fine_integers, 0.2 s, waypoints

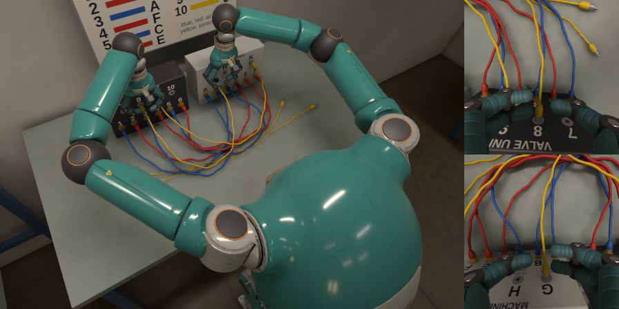R 564 -52 151, 4 0 -100, 3 100 0, 21, tips 0 -20 130, 12 18 130, -12 18 131. L 579 217 149, 5 1 -100, -2 100 1, 21, tips 0 20 129, 12 -18 131, -12 -18 130. Base. Camera -86 341 850, 46 -32 -83, -53 -85 3
56428,-5244,15095,469,31002,47,2099,0,-1975,12954,1152,1845,13043,-1151,1822,13051,57852,21667,14882,-311,30949,149,2053,0,1952,12927,1152,-1837,13056,-1151,-1784,13018,0,0,0

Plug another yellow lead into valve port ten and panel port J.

53431,-7148,15480,2927,30963,-1,2105,0,-1988,12985,1152,1912,13040,-1151,1835,13043,55743,21784,15254,-2625,30941,53,2059,0,1971,12985,1151,-1876,12990,-1152,-1830,13029,7,2,0
